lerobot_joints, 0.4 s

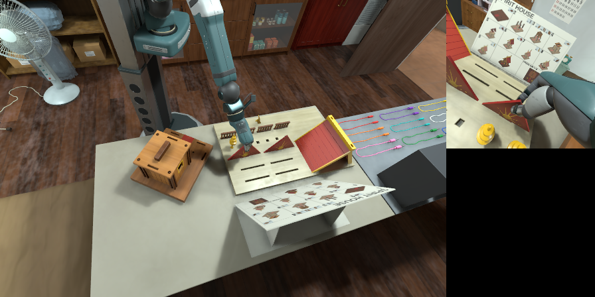R joints 44 51 92 -3 24, 549 -441 911, 23 12 -97, 44 -90 -1, 0, tips 15 36 125, 17 53 126, 6 43 74. Torso joints 706. Base. Camera 484 -922 1588, -4 55 -84, 98 19 8
{"j1.pos": 44.5, "j2.pos": 51.5, "j3.pos": 92.0, "j4.pos": -2.6, "j5.pos": 24.3, "grip.pos": 0, "thumb_x.pos": 15.1, "thumb_y.pos": 35.9, "thumb_z.pos": 125.2, "index_x.pos": 16.6, "index_y.pos": 52.9, "index_z.pos": 125.9, "middle_x.pos": 6.4, "middle_y.pos": 43.2, "middle_z.pos": 74.1, "t1.pos": 706.3, "forward.pos": 0.0, "left.pos": 0.0, "turn_left.pos": 0.0}

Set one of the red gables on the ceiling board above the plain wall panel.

{"j1.pos": 47.1, "j2.pos": 45.2, "j3.pos": 94.6, "j4.pos": 1.0, "j5.pos": 24.0, "grip.pos": 0, "thumb_x.pos": 16.2, "thumb_y.pos": 46.6, "thumb_z.pos": 121.4, "index_x.pos": 17.3, "index_y.pos": 47.0, "index_z.pos": 122.9, "middle_x.pos": 6.4, "middle_y.pos": 43.3, "middle_z.pos": 68.9, "t1.pos": 706.3, "forward.pos": 0.0, "left.pos": 0.0, "turn_left.pos": 0.0}
